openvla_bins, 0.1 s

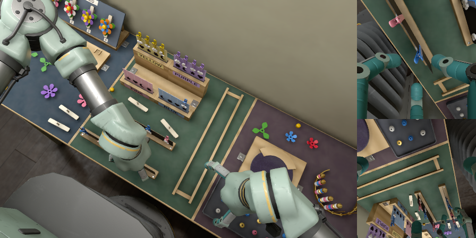R 119 173 685, -14 22 97, -98 9 -16, 135, tips 0 -76 146, 65 37 147, -65 38 146. L -118 118 790, -3 35 94, 49 -81 32, 47, tips 0 31 146, 28 -16 147, -27 -15 147. Base. Camera 897, 3 -36 -93

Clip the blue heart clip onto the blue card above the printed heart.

128 128 128 128 128 128 243 128 128 128 128 128 128 128 128 128 128 129 132 128 128 129 84 128 128 128 128 128 128 128 128 128 128 128 128
